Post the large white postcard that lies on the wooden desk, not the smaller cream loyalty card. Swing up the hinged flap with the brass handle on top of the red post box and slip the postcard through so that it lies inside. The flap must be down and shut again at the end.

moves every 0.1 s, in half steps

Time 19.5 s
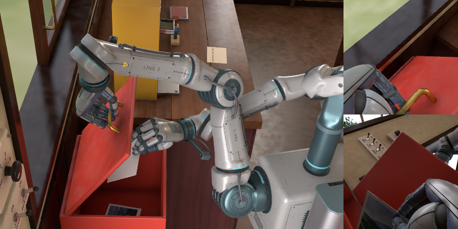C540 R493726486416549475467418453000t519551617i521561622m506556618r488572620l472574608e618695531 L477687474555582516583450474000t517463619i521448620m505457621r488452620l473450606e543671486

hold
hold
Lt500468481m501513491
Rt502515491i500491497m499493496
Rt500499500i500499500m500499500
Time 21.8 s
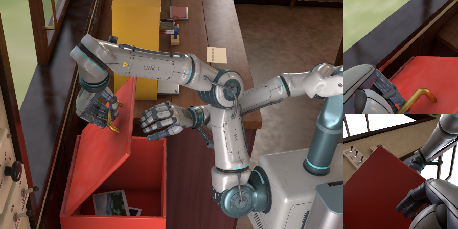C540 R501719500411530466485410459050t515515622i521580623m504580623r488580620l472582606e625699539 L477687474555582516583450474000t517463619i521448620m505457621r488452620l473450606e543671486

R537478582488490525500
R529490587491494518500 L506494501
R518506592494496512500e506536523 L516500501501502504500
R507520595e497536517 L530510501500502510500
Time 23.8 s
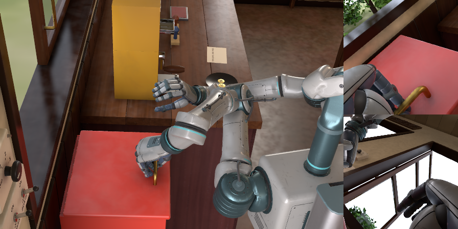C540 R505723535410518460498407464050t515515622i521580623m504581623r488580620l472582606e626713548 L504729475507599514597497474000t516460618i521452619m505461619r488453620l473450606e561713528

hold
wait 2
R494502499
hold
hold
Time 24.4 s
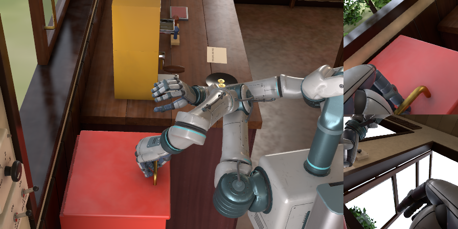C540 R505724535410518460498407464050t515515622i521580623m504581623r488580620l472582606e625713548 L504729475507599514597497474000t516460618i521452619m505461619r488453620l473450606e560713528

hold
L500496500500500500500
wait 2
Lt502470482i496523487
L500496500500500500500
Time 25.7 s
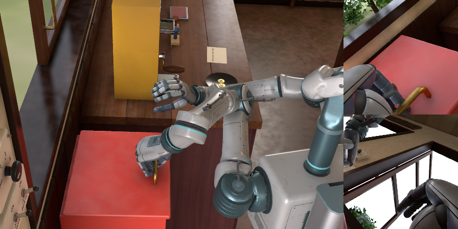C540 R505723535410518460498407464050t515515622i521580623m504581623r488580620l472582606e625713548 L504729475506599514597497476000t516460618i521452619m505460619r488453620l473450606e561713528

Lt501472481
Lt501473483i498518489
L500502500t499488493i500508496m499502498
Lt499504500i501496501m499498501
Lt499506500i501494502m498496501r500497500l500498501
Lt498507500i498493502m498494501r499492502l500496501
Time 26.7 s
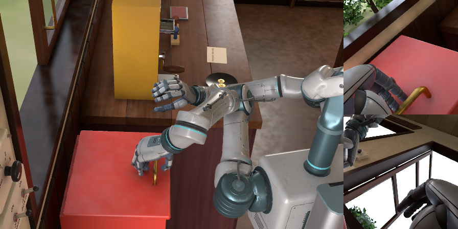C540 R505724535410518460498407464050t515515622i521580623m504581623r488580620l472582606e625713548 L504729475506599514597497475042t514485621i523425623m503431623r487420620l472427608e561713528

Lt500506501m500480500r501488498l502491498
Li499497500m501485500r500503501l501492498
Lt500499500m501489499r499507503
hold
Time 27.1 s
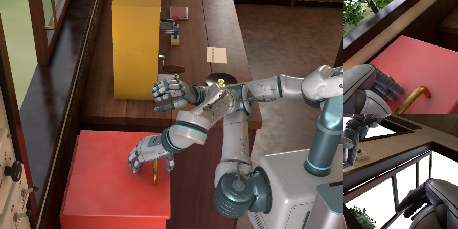C540 R505724535410518460498407464050t515515622i521580623m504581623r488580620l472582606e625713548 L504729475506599514597497475063t514491622i522414623m504412622r488411618l473415605e561713528

Lm501496500r500503501
Lt501499500m501500500
L500504500m500501501
L500508500501502497500m500503501
L501500497m500504501
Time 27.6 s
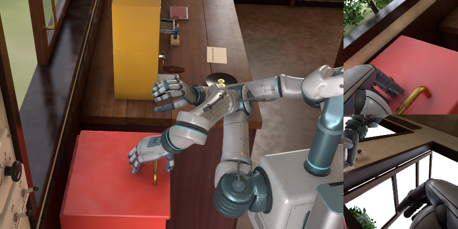C540 R505723535410517460498407464050t515515622i521580623m504581623r488580620l472582606e625713548 L504729475506599514597498475063t515490622i522414623m505409622r488414619l473414605e561713528

L498486494m500505501
L496462488501502497500m499505501
L497438478m499503500e482448478
L497426471e480442470
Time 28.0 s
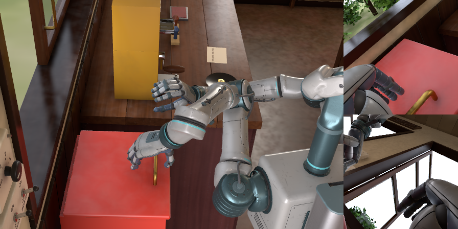C540 R505724535410517460498407464050t515515622i521580623m504581623r488580620l472582606e625713548 L504721472508599514596496474060t515490622i522414623m504414623r488414619l473414605e559706525

L494422467e485438464
L495434472e492446467
L498456480e494466477
L498478489
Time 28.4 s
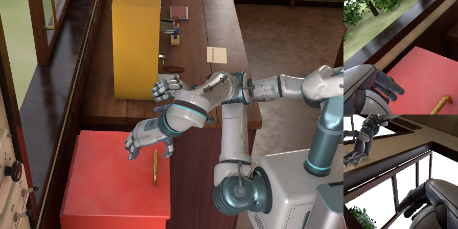C540 R505723535410517460498407464050t515515622i521580623m504581623r488580620l472582606e625713548 L503707466508599514596496474060t515490622i522414623m504415623r488414619l473414605e557695518

L499492498
hold
hold
hold
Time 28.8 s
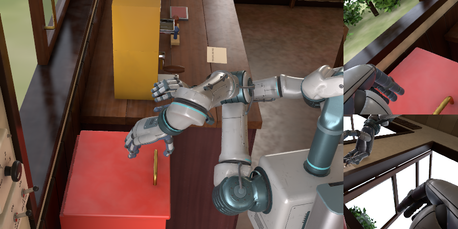C540 R505724535410518460498407464050t515515622i521580623m504581623r488580620l472582606e625713548 L503706466508599514596496474060t515490622i522414623m504415623r488414619l473414605e557694518

hold
hold
hold
hold
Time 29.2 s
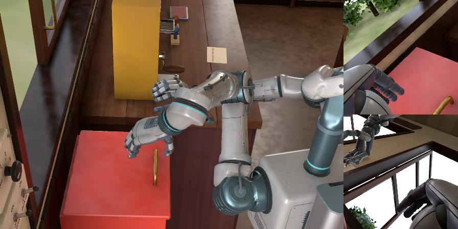C540 R505724535410518460498407464050t515515622i521580623m504581623r488580620l472582606e625713548 L503706466508599514596496474060t515490622i522414623m504415623r488414619l473414605e557694518

hold
hold
hold
hold
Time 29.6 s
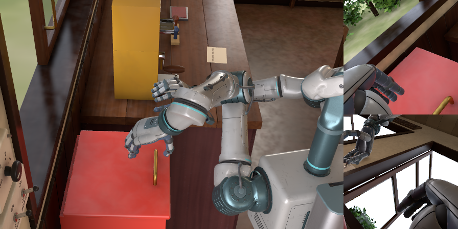C540 R505724535410518460498407464050t515515622i521580623m504581623r488580620l472582606e625713548 L503706466508599514596496474060t515490622i522414623m504415623r488414619l473414605e557694518

done
